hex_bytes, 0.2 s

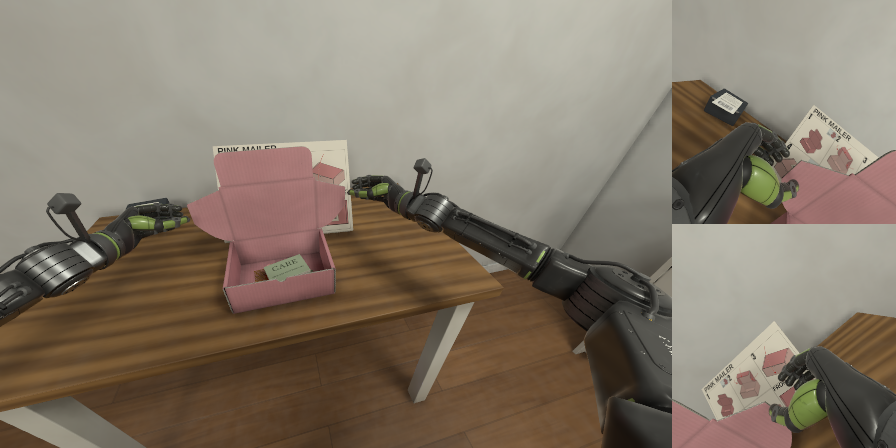R 51 306 602, -95 16 27, 27 0 96, 34, tips 15 22 125, 21 72 126, 4 72 125, -12 72 122, -27 74 109. L -361 315 479, 70 26 66, 69 1 -73, 34, tips 15 -23 125, 21 -71 125, 4 -71 125, -13 -72 122, -28 -74 109. Base. Camera 1333, 0 58 82, 100 0 0

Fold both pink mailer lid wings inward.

800800800800800800A4A80080080080080080080080080080080080080080080082471E8217FB8CC7E9A69800800800800800800800800800800800800800800800800800800
